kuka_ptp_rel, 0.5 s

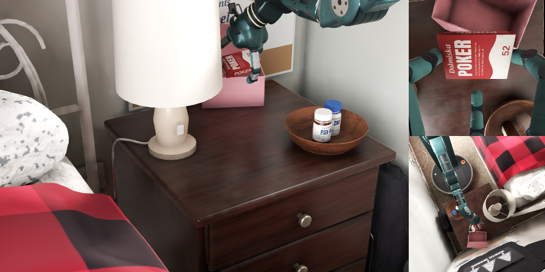R joints 4 45 41 39 -50 99, 721 -6 662, 34 -11 -93, -57 -81 -11, 89, tips 0 -59 153, 50 29 152, -36 21 152. Torso joints 509. Camera -506 783 1248, 77 -42 -47, -49 -87 -2

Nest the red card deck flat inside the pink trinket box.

PTP_REL {A1 -3.67, A2 1.33, A3 -3.94, A4 -11.07, A5 14.59, A6 20.86}
GRIP(74.5)
SET_index({index_x 0.1, index_y -1.0, index_z 0.0})
